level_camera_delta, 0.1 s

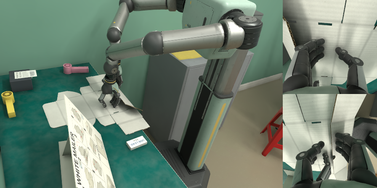R -90 764 1147, -9 99 -5, 85 10 51, 30, tips 0 -24 145, 23 23 146, 0 23 147, -23 23 146. L -87 801 1022, 0 100 0, -86 0 -50, 30, tips 0 24 145, 23 -22 147, 0 -23 147, -23 -23 147. Base. Camera 1622, 7 57 82, 99 -12 0

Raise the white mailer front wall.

R492509497498500503485t500501500i500493499m500492499r500492499 L503511500500500499509t500503502i500493503m500494502r500496501 B500500500
